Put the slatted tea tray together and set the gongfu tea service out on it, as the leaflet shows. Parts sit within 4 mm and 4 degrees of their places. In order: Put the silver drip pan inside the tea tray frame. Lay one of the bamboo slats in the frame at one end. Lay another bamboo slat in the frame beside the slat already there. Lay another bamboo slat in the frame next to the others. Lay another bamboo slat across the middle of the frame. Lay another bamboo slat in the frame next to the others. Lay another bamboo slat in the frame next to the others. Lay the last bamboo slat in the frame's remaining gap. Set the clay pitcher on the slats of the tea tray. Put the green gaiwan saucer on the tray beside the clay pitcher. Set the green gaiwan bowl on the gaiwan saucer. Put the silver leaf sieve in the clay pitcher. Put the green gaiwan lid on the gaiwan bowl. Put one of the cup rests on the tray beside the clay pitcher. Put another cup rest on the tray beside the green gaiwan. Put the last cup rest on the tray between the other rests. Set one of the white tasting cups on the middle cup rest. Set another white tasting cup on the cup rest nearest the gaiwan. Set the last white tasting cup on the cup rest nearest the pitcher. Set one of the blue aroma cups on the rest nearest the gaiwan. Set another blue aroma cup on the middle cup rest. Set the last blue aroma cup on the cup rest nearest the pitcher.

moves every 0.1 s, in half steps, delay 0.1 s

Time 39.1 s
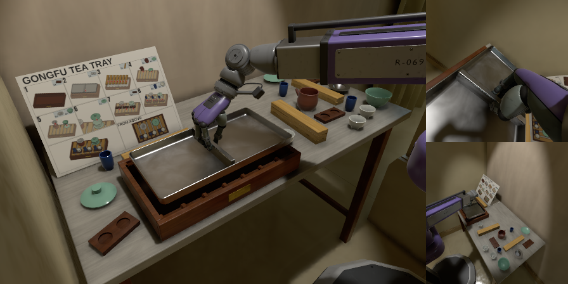C535 R497618413500600500418500443008t515536622i524559622m506558624r492528564l483531557e540563421

hold
hold
hold
hold
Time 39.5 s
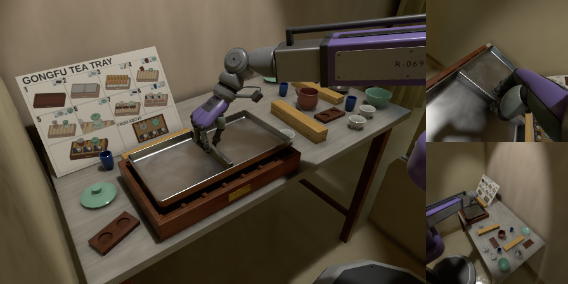C535 R496620413500600500417500444008t515536622i524559622m506558624r492528564l483531557e540565421

R502502501499498504500
R499510504498496506500
R499524504
R500534500
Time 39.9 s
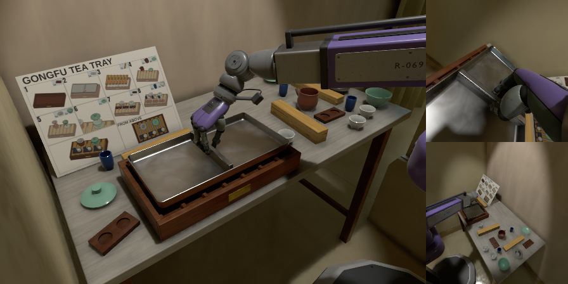C535 R496622413497600499418497442008t515536622i524559622m506558624r492528564l483531557e540567421

R501540498t504533482
R503538500
R503528500
R503522500
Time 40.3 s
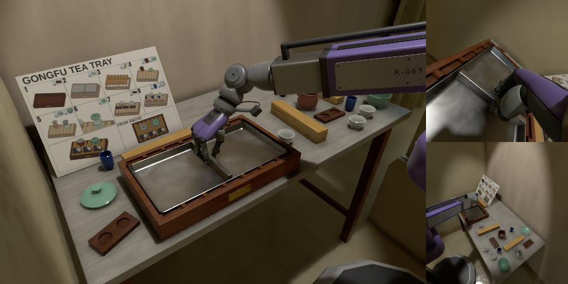C535 R496631413497600499419497442008t515536622i524559622m506558624r492528564l483531557e539574422

R503512500
R503508500
hold
hold
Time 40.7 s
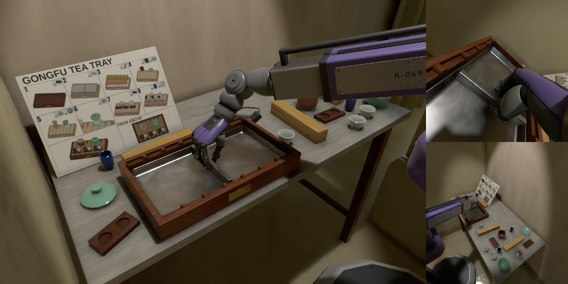C535 R496634413497600499418497442008t515536622i524559622m506558624r492528564l483531557e539577422

R503502500t502526487i497489496m499483491
Rt500509497i499496499m500494498r500500499
Rt500499500i501500500m499500500r500500499
Ri501501500m497501500r499500500
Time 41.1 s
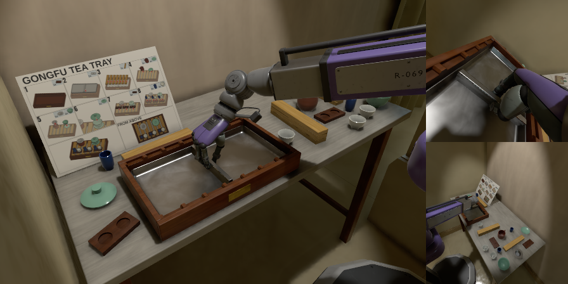C535 R496634413497600499418497442009t515535622i524560622m509559624r492528564l483531557e539578422

Ri500501500r499500500
R502500501t500500499i500501500m499501500r500500499
Rt500498500i500503500m499503500r500500499
Rt500493500i500508500m499509499r500500503l500500504
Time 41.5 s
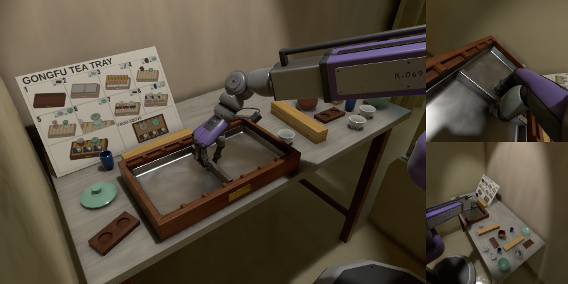C535 R496634413497600499419497442013t515533622i524561622m507561624r492528564l483531557e539578422

Rt500490500i500511501m499510499r500499505l500500505
Rt500493500m500507499r500502508l500500507
Rt500497500i499504500r500501506l500501509
hold
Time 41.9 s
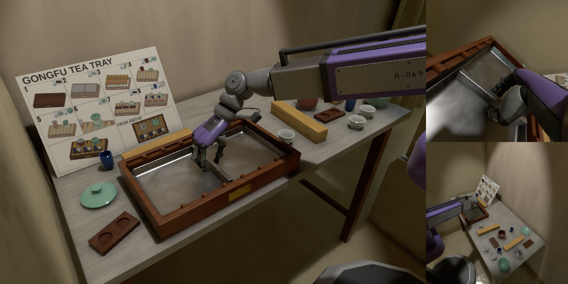C535 R496635413497600499418497442032t515525622i524572623m506571623r492529571l482531563e539578422

Ri499499500m500499500r500501503
Ri500498500r500501503
Rl500501502
Rr499501502l500501502
hold
R503494500t500498500i500502500m500503500
R503474500t500494500i500506500m500506500
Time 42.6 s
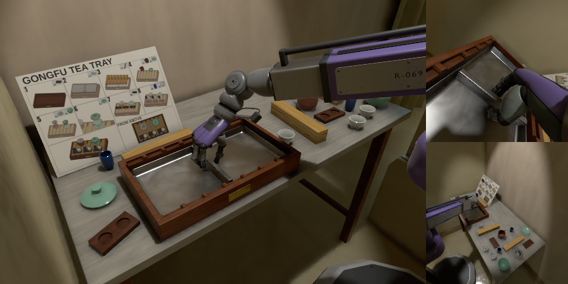C535 R496634413497600499418497442031t515524622i524570623m506570623r491531578l482533569e539578422

R502450501t500491500i500509500m500509500
R505436504t500489500i500510500m500511500
R515432510i500508500
R538442527500502500500t500495500m500505500
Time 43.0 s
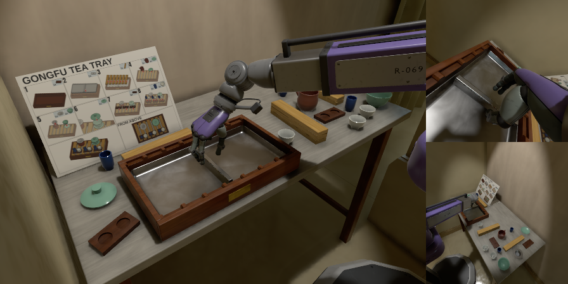C535 R496626413497600499418497442048t515516622i524579623m506579623r491531578l482533569e540571422

R560458546
R577478561500504500500
R583494566501504498500
R586502568501504498500
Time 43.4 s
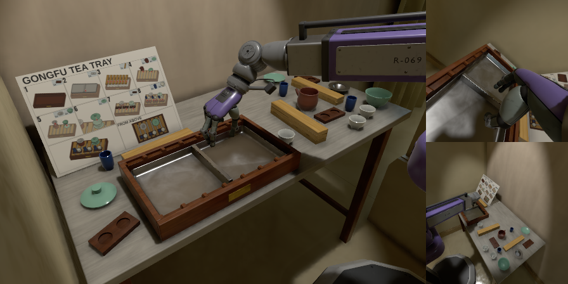C535 R507617422497600499418497444057t515511622i524584623m506584623r491531578l482533569e550563428

R586504568500504497500
R588504570500504497500
R588504570
R588506570501504498500
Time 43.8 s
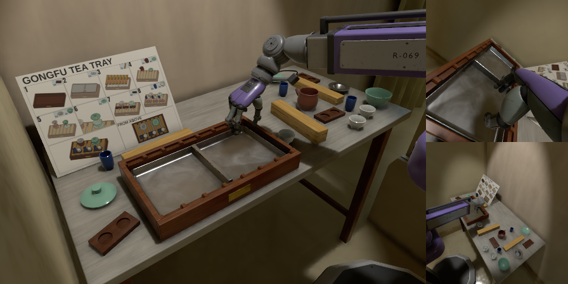C535 R524618436497600499416497446057t515511622i524584623m506584623r491531578l482533569e565563438

R586506568
R586504568501504496500
R588504570501504496500
R588504570
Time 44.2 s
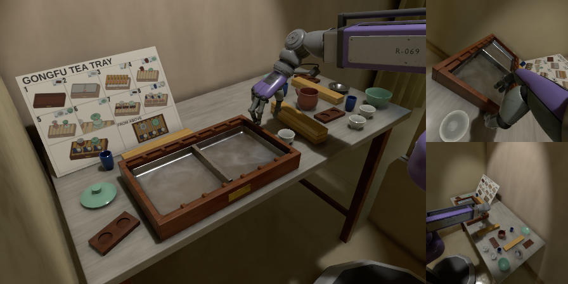C535 R542619450498600499414498448057t515511622i524584623m506584623r491531578l482533569e580564448

R588504570501504498500
R585504567500504497500
R583504566501504496500
R571506558
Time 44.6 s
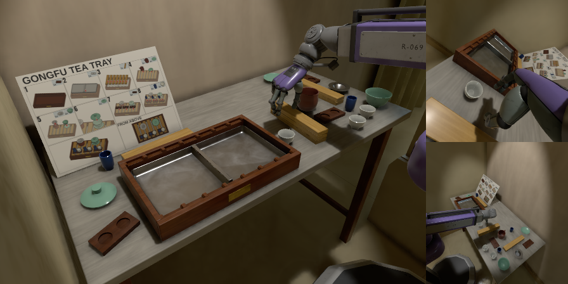C535 R559620464498600499413498451057t515511622i524584623m506584623r491531578l482533569e594565459

R558508547501502498500
R536514528501502498500
R517518514
R505514504
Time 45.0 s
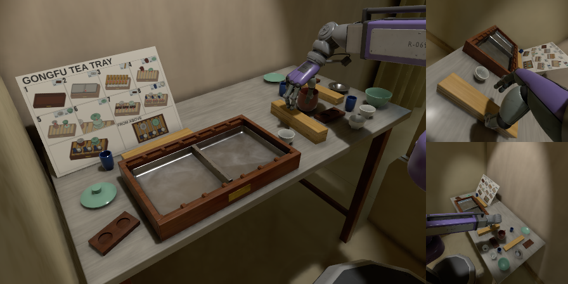C535 R571621473499600500412499452057t515511622i524584623m506584623r491531578l482533569e603566467

hold
hold
hold
hold
R500510500
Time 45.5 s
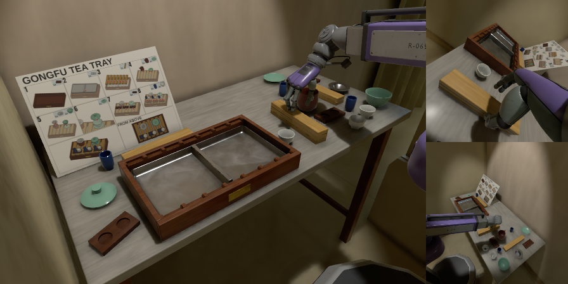C535 R572623474500600500412500452057t515511622i524584623m506584623r491531578l482533569e603568467

R498520499498500499500
R500530497
R501534498
R501530498
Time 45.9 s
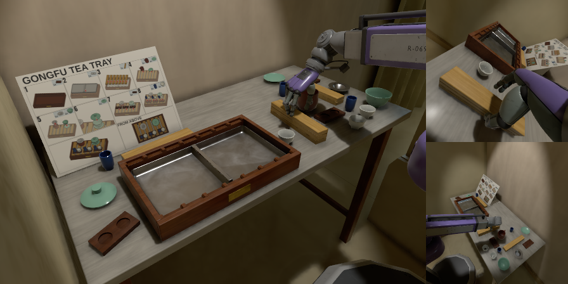C535 R571628473501600499412500452057t515511622i524584623m506584623r491531578l482533569e603571468

R500520500
R500508500
hold
hold
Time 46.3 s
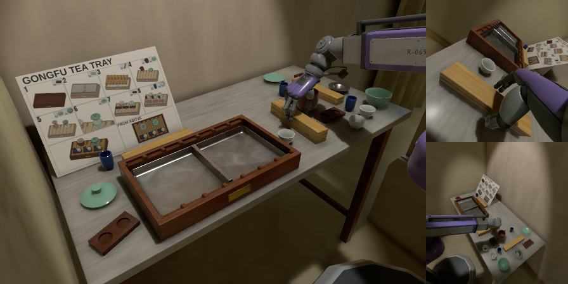C535 R571632473501600499412500452057t515511622i524584623m506584623r491531578l482533569e603575468

Rt500501500i500497500m500498500l501500501
Rt500504500i500494500m500495500
Rt500508500i500491500m500491500
Rt500510500i500490500m500490500l500500501
Rt500509500i500495500m500495500
Rt500498500i500501500m500498500
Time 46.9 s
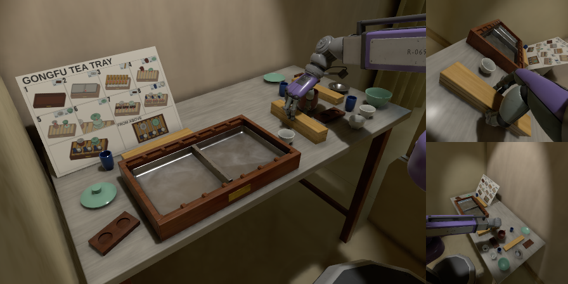C535 R571632473501600500412500452042t515518622i524575623m506576623r491531578l482532570e603575468

Rt501500499i499498500m500497499r500500499l501500500
Rt501506498i499494499m500494498r501499496l501499497
Rt501512498i499492499m500492498l502499496
Rt501512498r500499496
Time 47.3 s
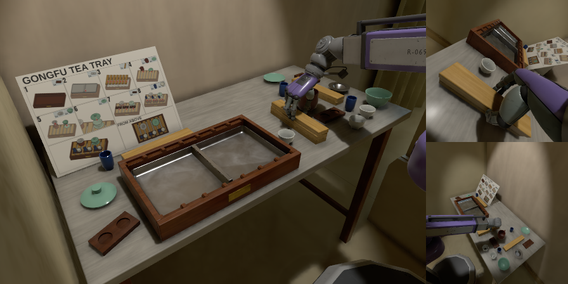C535 R571632473501600500412500452041t515518622i523574623m506574623r491531577l482532569e603575468

R501496498t501515497i500492499m499491498r500499496l502500496
R501484498i500491499r500499496l502500496
R498468499r500499496l501499496
R492446491i499492499m500492498r500499496l501499496
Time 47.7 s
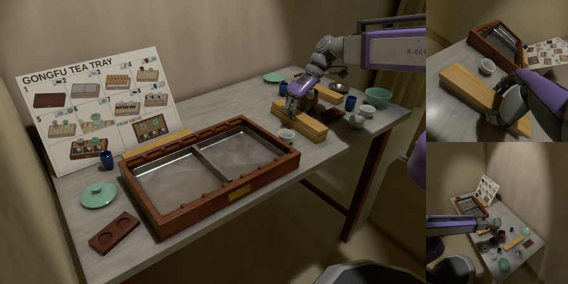C535 R571631473501600500412500452039t515518622i524572623m506572623r492530573l483531564e603574468

R480434480501500498500
R459446459503498497500r500499496l500500497
R437468441503494497500
R424484429503494497500r500499496
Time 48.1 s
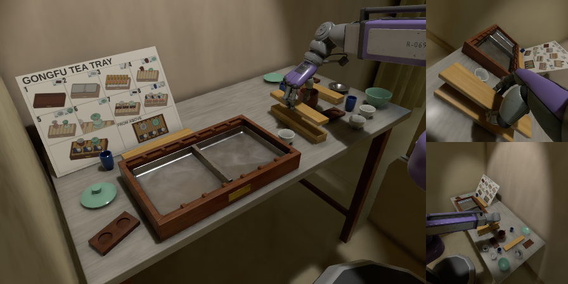C535 R567620469502600501412502452039t515518622i524572623m506572623r492528569l484530559e599564463

R422492425502494494500t500515497r500500496l500501498
R422494425502494494500
R422494425503494497500
R422494428503494497500
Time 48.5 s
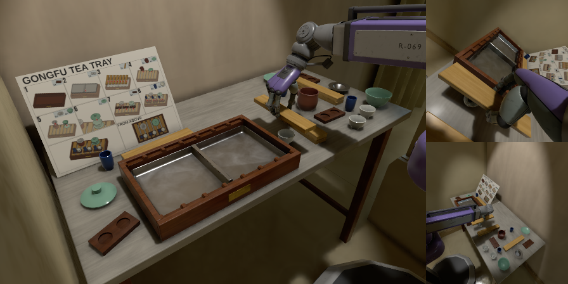C535 R551618454506600503415507448039t515518622i524572623m506572623r492528565l483531557e584561450

R428496430503494497500r500501498
R437498441501496498500
R449502451500496500500
R469508471500498500500
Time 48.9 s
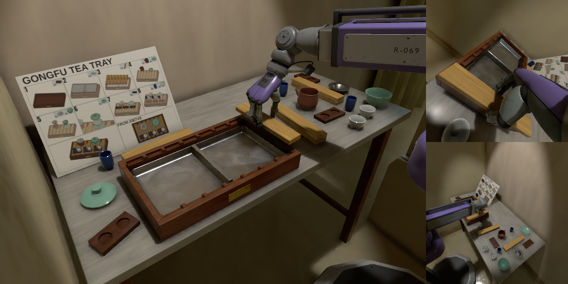C535 R536617440509599506417511445039t514518622i524572623m506572623r492529564l483531556e570560439

R488516487
hold
hold
hold
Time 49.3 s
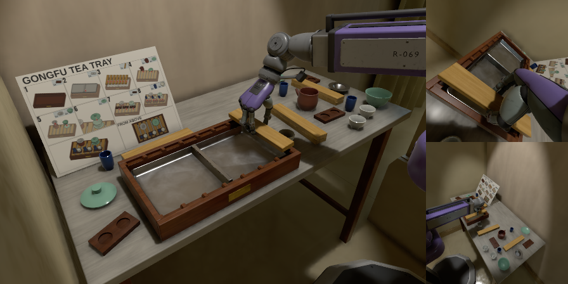C535 R532620436510599506418511444039t514518622i524572623m506572623r492529564l483531556e566562436

hold
hold
R502512501
R502522501502502501500
R502526501
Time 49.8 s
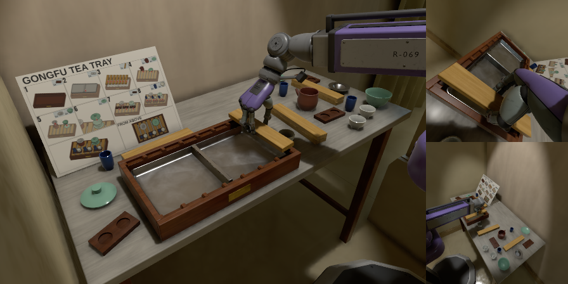C535 R532620436509599506418511444039t514518622i524572623m506572623r492529564l483531556e566563436

R500520500t502516497
R500516500
R503512500
R503506500
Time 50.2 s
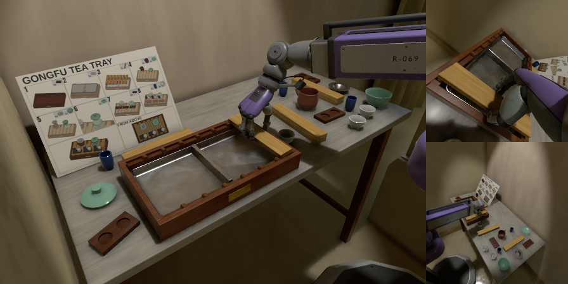C535 R531626437509599506417511445039t515518622i524572623m506572623r492529564l483531556e566567436

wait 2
R502500501t501508499i500496500m500496499
Rt500501500i500501500m500501500r500500499
Rt500499500r500500499
Ri500501500m500501500r499500500
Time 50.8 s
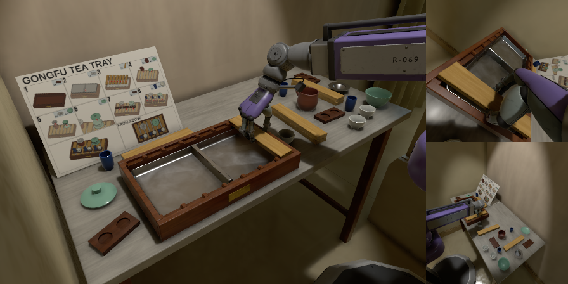C535 R531627437509599506417511445041t515517622i524573623m507573623r492529564l483531556e566568436

Rt500499500i500501500m500501500r499500500
Rt500499500i500501500m500501500r500501500
Rt500495500i500505500m500505500r500500501l500500501
Rt500494500i500506500m500507500r500500505l500499505
